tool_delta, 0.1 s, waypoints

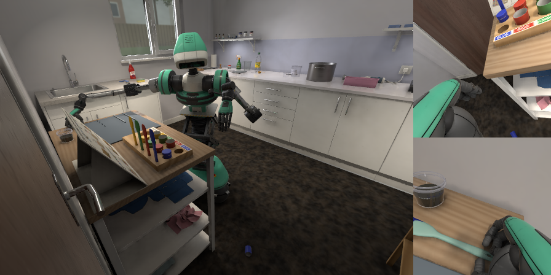R -896 497 1142, 27 92 -30, -73 -1 -69, 11, tips 18 28 106, 18 65 108, 6 43 74, -10 40 66, -21 39 60. L 78 427 975, 0 100 0, 24 0 97, 96, tips 15 12 123, 21 -106 124, 4 -106 125, -13 -107 122, -28 -104 102. Base. Camera 1347, -1 46 89, 100 3 0

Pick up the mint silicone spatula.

R500500502501499500491t500505500i501492500m500500501r501500500l501500500 L501500500500500500500 B500500500
